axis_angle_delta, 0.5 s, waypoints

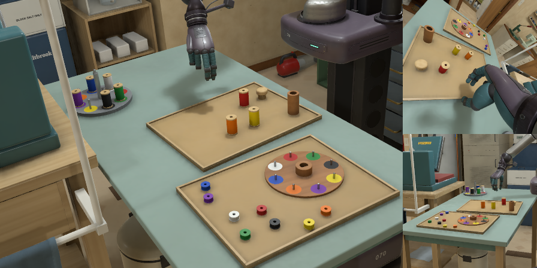R 408 -80 885, 0 0 -100, 38 93 0, 36, tips 15 21 124, 23 72 125, 6 72 125, -10 40 66, -21 39 59. Base. Camera 1058 1156 1501, -38 -77 -51, -87 49 -10

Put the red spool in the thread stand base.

position: -6.1 8.1 -2.0; rotation: 0.00 0.00 1.00 7.7; gripper: 3.7; thumb: 0.0 0.0 0.0; index: 0.0 0.0 0.0; middle: 0.0 0.0 0.0; ring: 0.0 0.0 0.0; little: -0.1 0.0 0.0
base: 0.0 0.0 0.0
